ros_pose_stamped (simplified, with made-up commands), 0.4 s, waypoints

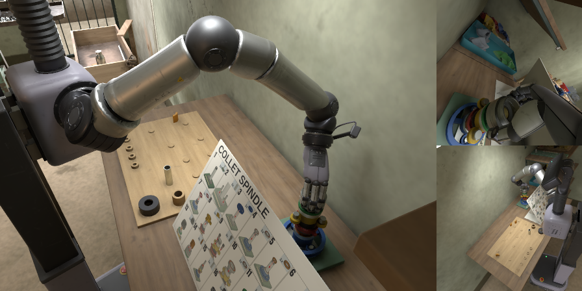R 413 -468 195, -1 0 -100, -76 -65 0, 62, tips 15 2 105, 19 78 106, 3 76 106, -11 72 102. Base. Camera -54 -717 730, 48 62 -62, 79 -62 -1
pose: {position: {x: 0.4125, y: -0.4677, z: 0.1949}, orientation: {x: 0.908, y: -0.418, z: -0.004, w: 0.001}}
gripper: {position: 0.0621}
thumb: {thumb_x: 0.0148, thumb_y: 0.0023, thumb_z: 0.1047}
index: {index_x: 0.0188, index_y: 0.0776, index_z: 0.1056}
middle: {middle_x: 0.0035, middle_y: 0.0763, middle_z: 0.1059}
ring: {ring_x: -0.0110, ring_y: 0.0715, ring_z: 0.1025}
base: {forward: 0.0000, left: 0.0000, turn_left: 0.000}

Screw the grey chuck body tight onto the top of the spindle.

pose: {position: {x: 0.4124, y: -0.4677, z: 0.1952}, orientation: {x: 0.997, y: 0.072, z: -0.004, w: 0.003}}
gripper: {position: 0.0641}
thumb: {thumb_x: 0.0130, thumb_y: 0.0008, thumb_z: 0.1047}
index: {index_x: 0.0178, index_y: 0.0776, index_z: 0.1056}
middle: {middle_x: 0.0035, middle_y: 0.0772, middle_z: 0.1049}
ring: {ring_x: -0.0110, ring_y: 0.0780, ring_z: 0.1023}
base: {forward: 0.0002, left: 0.0000, turn_left: 0.000}
